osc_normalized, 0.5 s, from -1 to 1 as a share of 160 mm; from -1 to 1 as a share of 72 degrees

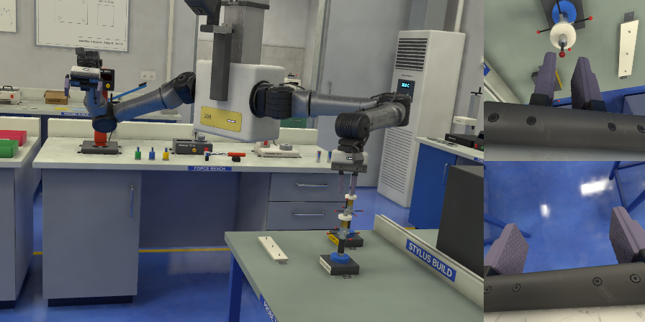R 504 -255 1203, 52 64 -57, 79 -61 4, 94. L 234 633 1033, 7 7 -100, 51 -86 -3, 21. Base. Camera 1478 1315 1384, -74 -64 -21, -66 75 8

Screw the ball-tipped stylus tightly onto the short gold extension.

[0.000, 0.000, 0.000, 0.000, 0.000, 0.000, -1.00, -0.128, -0.265, 0.229, 0.143, -0.107, 0.174, 0.56, 0.000, 0.000, 0.000]
